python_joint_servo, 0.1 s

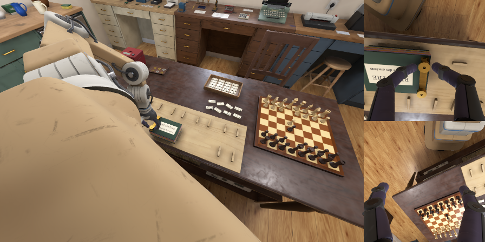R joints 131 37 -104 120 -84 33 81, 325 -247 351, 0 0 -100, 0 100 0, 126, tips 0 -74 146, 0 74 147. L joints 4 90 -43 137 -62 -28 77, 144 422 77, -1 1 -100, -61 80 1, 26, tips 0 22 146, 0 -21 146. Torso joints 540. Base. Head 52 56. Camera 61 57 637, 34 44 -83, 79 -62 0
right.servo_j([2.283, 0.637, -1.815, 2.088, -1.459, 0.574, 1.414])
right.gripper.move(0.126)
right.move_thumb(0.000, -0.074, 0.146)
right.move_index(0.000, 0.074, 0.147)
left.servo_j([0.075, 1.564, -0.747, 2.392, -1.078, -0.489, 1.351])
left.gripper.move(0.026)
left.move_thumb(0.000, 0.022, 0.146)
left.move_index(0.000, -0.021, 0.146)
torso.move(0.540)
base.move(0.000, 0.000, 0.000)
head.move(0.908, 0.979)

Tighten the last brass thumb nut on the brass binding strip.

left.servo_j([0.072, 1.562, -0.747, 2.382, -1.071, -0.480, 1.864])
left.gripper.move(0.020)
left.move_thumb(0.000, 0.017, 0.146)
left.move_index(0.000, -0.017, 0.146)
head.move(0.906, 0.979)
